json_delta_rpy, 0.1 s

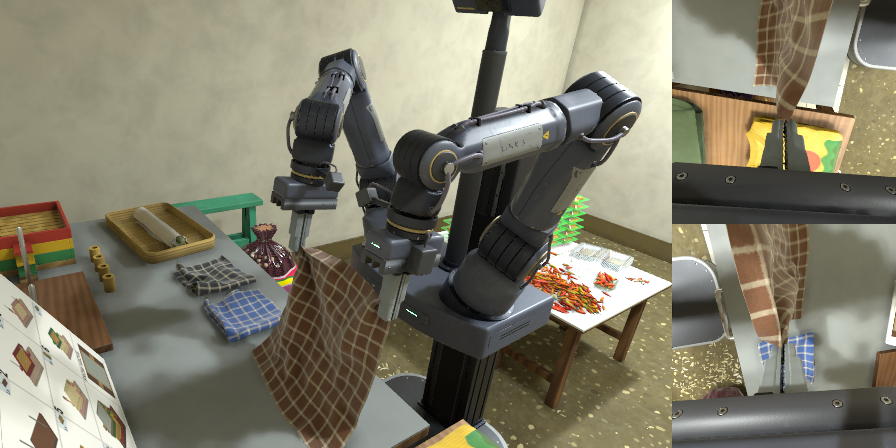R 477 22 1016, 14 0 -99, 99 -3 14, 2. L 477 271 1016, 14 0 -99, -99 -1 -14, 2. Base. Camera 904 676 1390, -57 -72 -39, -80 59 7

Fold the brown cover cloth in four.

{"right": {"position": {"x": -10.5, "y": -3.7, "z": 12.3}, "rotation": {"roll": 0.0, "pitch": -0.1, "yaw": 0.4}, "grip": 0.00}, "left": {"position": {"x": -10.5, "y": -0.4, "z": 12.2}, "grip": 0.00}}
